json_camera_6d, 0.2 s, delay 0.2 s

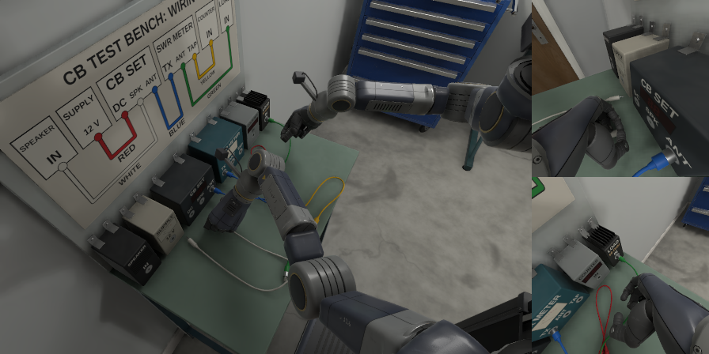R 45 -114 901, -63 69 36, 6 -43 90, 12, tips 17 28 106, 17 66 108, 6 43 74, -10 40 66, -21 39 60. L -140 116 835, -34 34 88, 52 -71 47, 0, tips 19 -37 106, 20 -51 107, 7 -44 69, -10 -42 61, -22 -40 55. Base. Camera 1602, -1 -60 -80
{"right": {"position": [0.045, -0.114, 0.901], "rotation": [-0.776, -0.588, -0.229, 0.056, -0.427, 0.903], "gripper": 0.012, "thumb": [0.017, 0.028, 0.106], "index": [0.017, 0.066, 0.108], "middle": [0.006, 0.043, 0.074], "ring": [-0.010, 0.040, 0.066], "little": [-0.021, 0.039, 0.060]}, "left": {"position": [-0.140, 0.116, 0.835], "rotation": [-0.787, -0.613, -0.069, 0.515, -0.715, 0.473], "gripper": 0.000, "thumb": [0.019, -0.037, 0.106], "index": [0.020, -0.051, 0.107], "middle": [0.007, -0.044, 0.069], "ring": [-0.010, -0.042, 0.061], "little": [-0.022, -0.040, 0.055]}, "base": [0.000, 0.000, 0.000]}

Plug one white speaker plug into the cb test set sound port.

{"right": {"position": [0.045, -0.114, 0.901], "rotation": [-0.775, -0.588, -0.230, 0.056, -0.427, 0.903], "gripper": 0.012, "thumb": [0.017, 0.028, 0.106], "index": [0.017, 0.066, 0.108], "middle": [0.006, 0.043, 0.074], "ring": [-0.010, 0.040, 0.065], "little": [-0.021, 0.039, 0.060]}, "left": {"position": [-0.141, 0.121, 0.841], "rotation": [-0.765, -0.638, -0.084, 0.518, -0.688, 0.509], "gripper": 0.000, "thumb": [0.019, -0.038, 0.106], "index": [0.020, -0.050, 0.107], "middle": [0.007, -0.044, 0.069], "ring": [-0.010, -0.041, 0.061], "little": [-0.021, -0.040, 0.055]}, "base": [0.000, 0.000, 0.000]}
